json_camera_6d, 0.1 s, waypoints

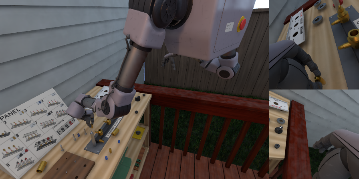R 266 -177 1106, 5 87 49, -63 -35 69, 96, tips 15 -12 123, 26 105 124, 5 106 125, -16 106 122, -40 102 103. L -288 229 922, 5 87 49, -2 49 -87, 2, tips 14 -32 124, 21 -55 125, 5 -43 69, -11 -41 61, -27 -38 55. Base. Camera 686, -4 -87 -49
{"right": {"position": [0.266, -0.177, 1.106], "rotation": [-0.772, 0.340, -0.537, -0.634, -0.351, 0.689], "gripper": 0.096, "thumb": [0.015, -0.012, 0.123], "index": [0.026, 0.105, 0.124], "middle": [0.005, 0.106, 0.125], "ring": [-0.016, 0.106, 0.122], "little": [-0.040, 0.102, 0.103]}, "left": {"position": [-0.288, 0.229, 0.922], "rotation": [0.999, -0.032, -0.036, -0.015, 0.488, -0.872], "gripper": 0.002, "thumb": [0.014, -0.032, 0.124], "index": [0.021, -0.055, 0.125], "middle": [0.005, -0.043, 0.069], "ring": [-0.011, -0.041, 0.061], "little": [-0.027, -0.038, 0.055]}, "base": [0.000, 0.000, 0.000]}

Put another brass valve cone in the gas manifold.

{"right": {"position": [0.266, -0.177, 1.106], "rotation": [-0.772, 0.338, -0.539, -0.634, -0.349, 0.690], "gripper": 0.096, "thumb": [0.015, -0.012, 0.123], "index": [0.026, 0.105, 0.124], "middle": [0.005, 0.106, 0.125], "ring": [-0.016, 0.106, 0.122], "little": [-0.040, 0.102, 0.103]}, "left": {"position": [-0.241, 0.192, 0.911], "rotation": [0.999, -0.034, -0.036, -0.015, 0.489, -0.872], "gripper": 0.000, "thumb": [0.016, -0.042, 0.121], "index": [0.020, -0.045, 0.121], "middle": [0.005, -0.043, 0.065], "ring": [-0.011, -0.042, 0.057], "little": [-0.027, -0.039, 0.053]}, "base": [0.000, 0.000, 0.000]}
